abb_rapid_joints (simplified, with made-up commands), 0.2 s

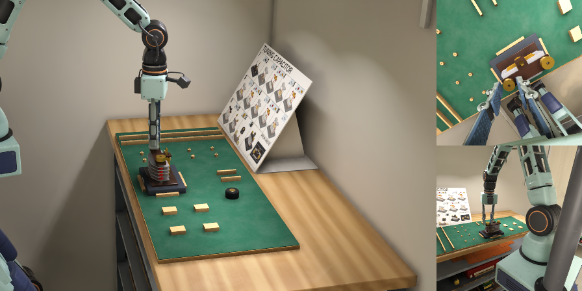R joints 3 22 -14 113 6 46 8, 451 -116 123, 0 -1 -100, -49 -87 1, 33. Torso joints 376. Base. Camera -244 -1776 851, 44 81 -38, 89 -46 3
MoveAbsJ [3.4,21.9,-13.7,113.1,6.3,45.9,8.5], v10, fine, tool0;
g_MoveTo 32.6;
Set_torso [376.2];
Set_base [0.0,0.0,0.0];

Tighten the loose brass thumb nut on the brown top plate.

MoveAbsJ [8.2,21.3,-8.0,113.4,3.3,45.3,-15.0], v150, fine, tool0;
Set_base [0.1,0.0,0.0];
